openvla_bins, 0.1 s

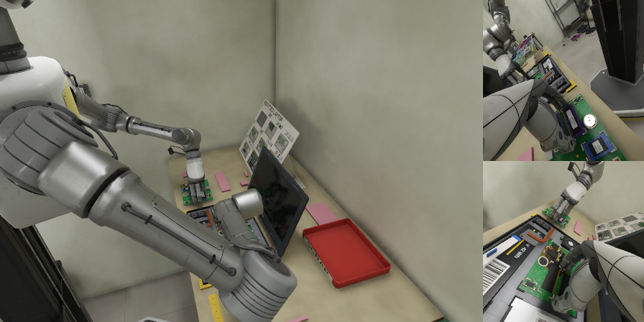R -11 241 1013, 5 85 53, -23 -50 83, 62, tips 12 12 134, 26 90 135, 6 90 135, -11 44 70. L -188 135 1209, 5 84 55, -25 -52 82, 68, tips 12 -10 134, 25 -94 135, 7 -93 135, -11 -43 70. Base. Camera 1602, -6 -85 -52

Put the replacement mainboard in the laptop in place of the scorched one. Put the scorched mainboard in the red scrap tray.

128 128 128 128 128 128 111 128 128 128 128 128 128 128 128 128 128 128 128 128 128 128 128 128 128 118 128 127 128 128 129 128 128 129 128 128 127 127 128 128 128
